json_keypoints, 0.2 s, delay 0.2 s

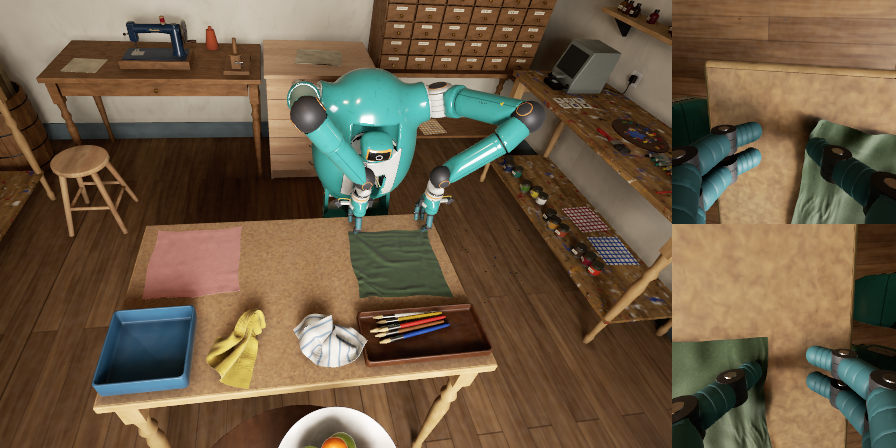R 263 -69 26, -15 0 -99, -99 2 15, 35, tips 0 -27 146, 12 26 147, -12 25 147. L 269 180 27, -14 -1 -99, 99 1 -14, 35, tips 0 27 146, 12 -25 147, -12 -26 147. Base. Camera 1262 -337 1000, -71 14 -69, 13 99 7
{"right": {"points": [280.9, -68.6, 144.9, 290.2, -69.1, 22.2, 235.9, -68.2, 30.3], "thumb": [0.0, -26.5, 145.9], "index": [11.5, 25.5, 146.7], "middle": [-11.5, 25.4, 146.8]}, "left": {"points": [285.5, 181.7, 145.7, 295.9, 180.3, 23.0, 241.4, 180.0, 30.8], "thumb": [0.0, 26.6, 145.6], "index": [11.5, -25.5, 146.7], "middle": [-11.5, -25.7, 146.6]}, "base": [0.0, 0.0, 0.000]}

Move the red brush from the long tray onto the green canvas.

{"right": {"points": [285.1, -68.7, 168.5, 298.2, -69.2, 45.9, 241.7, -68.2, 53.1], "thumb": [0.0, -27.1, 145.9], "index": [11.5, 26.5, 146.8], "middle": [-11.5, 26.2, 146.8]}, "left": {"points": [288.7, 181.4, 169.6, 302.8, 180.0, 47.1, 246.2, 179.6, 53.8], "thumb": [0.0, 27.0, 145.6], "index": [11.5, -26.7, 146.7], "middle": [-11.5, -26.5, 146.6]}, "base": [-0.1, 0.0, 0.000]}
